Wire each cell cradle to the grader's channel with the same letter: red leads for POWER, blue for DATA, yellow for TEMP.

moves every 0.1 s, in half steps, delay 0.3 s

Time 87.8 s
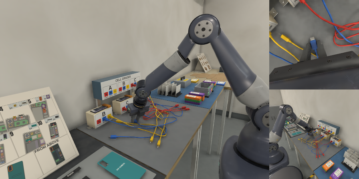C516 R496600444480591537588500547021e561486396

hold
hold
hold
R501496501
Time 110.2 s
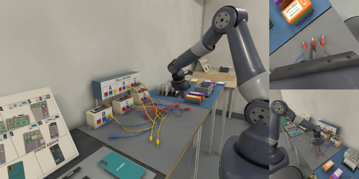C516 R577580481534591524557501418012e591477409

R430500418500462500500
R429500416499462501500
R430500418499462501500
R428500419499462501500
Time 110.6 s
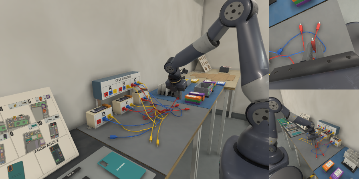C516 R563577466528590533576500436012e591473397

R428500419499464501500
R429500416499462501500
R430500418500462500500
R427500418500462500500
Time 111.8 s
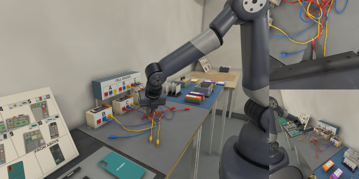C516 R512577414494590542599499516012e583472377

R407500496500466500500
R410502520499466501500
R413502539499466501500
R413502553499464501500
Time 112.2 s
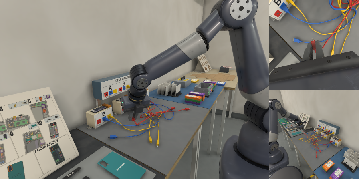C516 R491578407483591539591499542012e572476376

R412502561501462501500
R415506562501462501500
R424514556501466501500
R443536544500478503500
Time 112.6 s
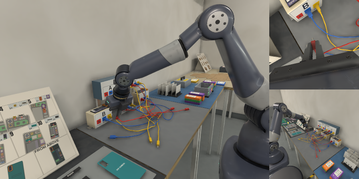C516 R471579416474591532576499565012e561483381

R463558528500490503500
R482558513
R494544505
R501522501500500500500
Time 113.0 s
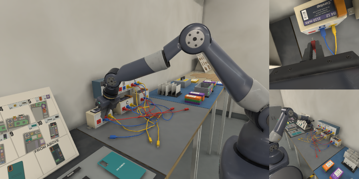C516 R457585427467591526562500579012e550494389

hold
hold
R503498500
hold
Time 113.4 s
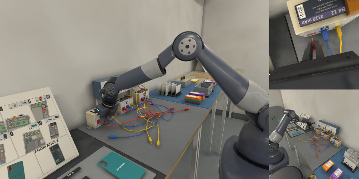C516 R455594429467591526561499579012e545499391

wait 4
R498496504
R491496508
R488498511499500501500
R488498511
R485498514
R482496516
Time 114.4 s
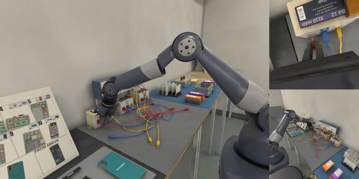C516 R454593430467591526561499579012e545500391

R481496518
R479496519
R484496515
hold
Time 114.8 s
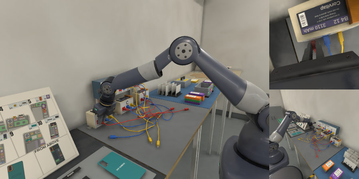C516 R451594431468591525561500579012e543504393

R484496515
R485496514
R495496507
R503496500
R507496499
hold
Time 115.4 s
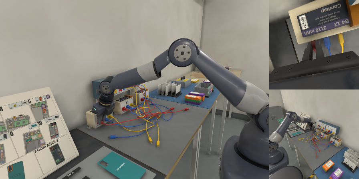C516 R451594432469592524561500579012e542505393

hold
R506494500501500501510
R506494500500500500506
hold
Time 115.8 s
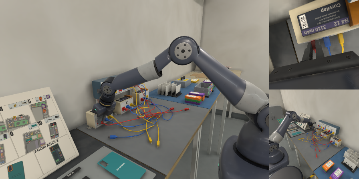C516 R451594432466591525561500580012e543503393

hold
R503496500
R509480495
R519460491
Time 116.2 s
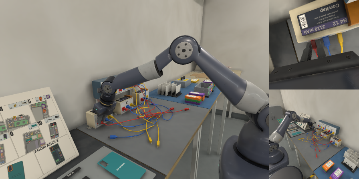C516 R451593432466591525561500580018e543503393

R536446494501504501500
R551444502500508500500
R566452513500518500500
R575466523500530500500
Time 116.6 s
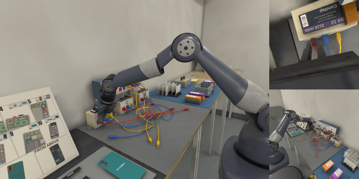C516 R453589431466591525561500580018e546499392

R580474527500538500500
R578474529500540500500
R578474529500538500500
R580474527500538497500
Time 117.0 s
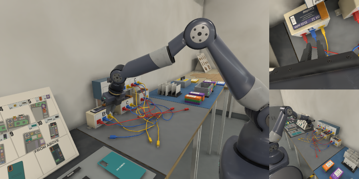C516 R466579433470590530571500571018e556489390

R581474526500538497500
R580476527500538500500
R581478529500538500500
R577480527500536500500
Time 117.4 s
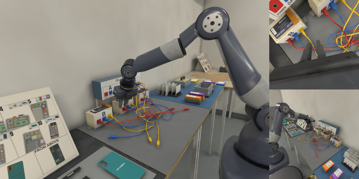C516 R483574439480591537588500547018e565482389

R577480530500538500500
R578482532500538500500
R579486533499538499500
R578488534499536499500
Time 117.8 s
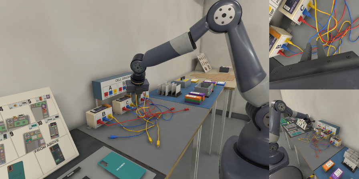C516 R500569444491591541598500520018e574477389

R576492539500538500500
R576496541501538499500
R573502541501536499500
R572506543500538500500
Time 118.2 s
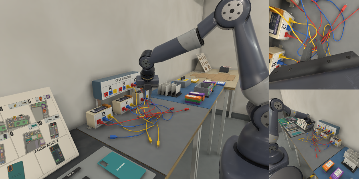C516 R517566451503591542600500492018e580474390

R569510545500538500500
R566516548500538500500
R564520549500536500500
R563522551500536500500
